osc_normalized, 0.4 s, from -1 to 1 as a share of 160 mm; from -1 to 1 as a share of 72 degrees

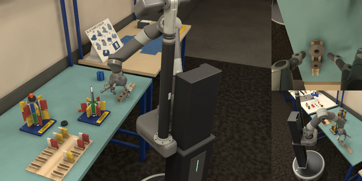R 517 33 48, 16 -21 -96, 84 54 2, 71, tips 0 -48 176, 30 125 157, 0 46 178, -30 125 157. Base. Camera -800 831 986, 70 -49 -51, -58 -82 -1

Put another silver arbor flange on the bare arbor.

[0.004, 0.010, -0.117, 0.000, 0.000, 0.000, 0.06, 0.000, 0.000, 0.000, 0.000, 0.000, 0.000, 0.000, 0.000, 0.000, 0.000, 0.000, 0.000, 0.000, 0.000, 0.000]
